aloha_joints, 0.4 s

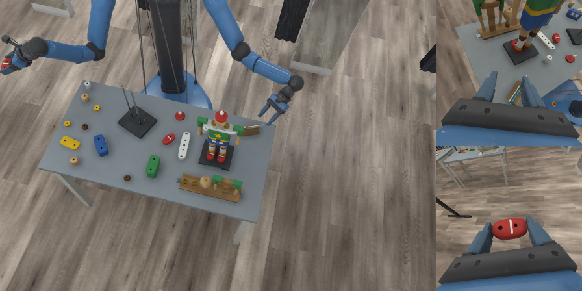R joints 39 22 119 -42 -96 -149, 385 -656 381, -3 -83 -56, -100 3 0, 71. L joints 50 33 68 47 -106 91, 533 508 197, 45 -56 -70, -78 -63 0, 51. Torso joints 665. Base. Camera 1397 192 1637, -45 5 -89, 2 100 5
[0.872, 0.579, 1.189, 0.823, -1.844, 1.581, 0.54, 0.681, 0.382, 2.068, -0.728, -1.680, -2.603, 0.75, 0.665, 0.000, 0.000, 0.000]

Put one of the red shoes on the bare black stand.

[0.874, 0.581, 1.182, 0.824, -1.844, 1.577, 0.54, 0.679, 0.381, 2.073, -0.731, -1.682, -2.604, 0.65, 0.665, 0.011, 0.073, 0.000]
